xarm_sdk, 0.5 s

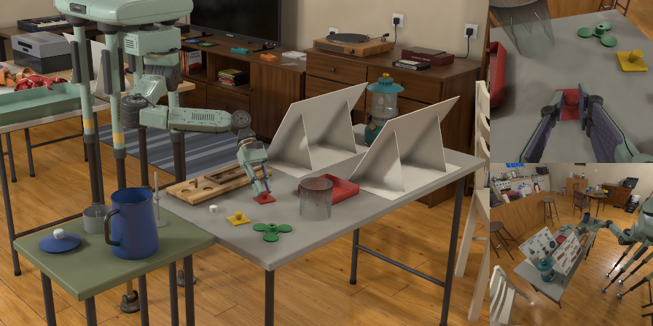R 874 -89 39, 67 -21 -71, -31 -95 0, 22. Base. Camera 2292 -1502 920, -68 64 -37, 69 73 0
arm.set_servo_cartesian([874.3, -89.4, 38.6, -179.7, -45.0, -18.1])
arm.set_gripper_position(155)
base.move(0.0, 0.0, 0.0)

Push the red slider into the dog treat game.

arm.set_servo_cartesian([851.6, -96.7, 115.3, -179.4, -44.9, -21.3])
arm.set_gripper_position(70)
base.move(0.0, -0.1, 0.0)
